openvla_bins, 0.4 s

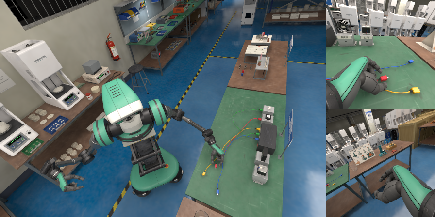R -484 442 964, 87 20 46, 24 63 -74, 18, tips 15 24 124, 15 70 125, 6 43 74, -10 40 66, -21 39 60. L 383 395 1171, -17 98 8, -88 -19 43, 18, tips 15 -24 125, 15 -70 125, 6 -43 74, -10 -40 66, -21 -39 60. Base. Camera 1170, -18 -71 -68

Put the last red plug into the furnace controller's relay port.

128 128 128 128 128 128 48 128 128 128 128 128 128 128 128 128 128 128 128 128 128 128 128 134 131 128 128 128 30 128 124 128 128 132 128 128 128 128 128 128 128 128 128 128 128 128 128
